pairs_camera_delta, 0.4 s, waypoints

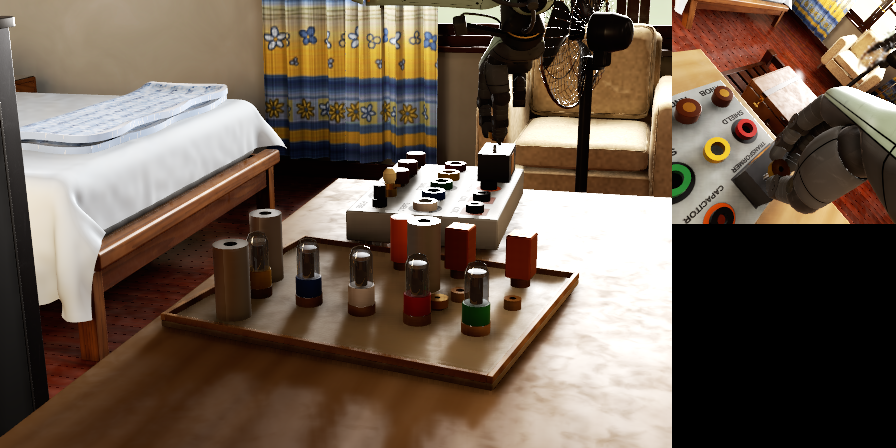R 255 -151 1567, 2 96 29, -2 -29 96, 16, tips 20 38 148, 31 73 150, 8 72 150, -13 52 67. Camera 433, -2 -96 -28

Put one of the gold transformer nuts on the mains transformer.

position x=-2 y=+6 z=+1 grip=-15 thumb thumb_x=+0 thumb_y=+12 thumb_z=-3 index index_x=-1 index_y=-5 index_z=-2 middle middle_x=+0 middle_y=-6 middle_z=-2 ring ring_x=+0 ring_y=+0 ring_z=+0
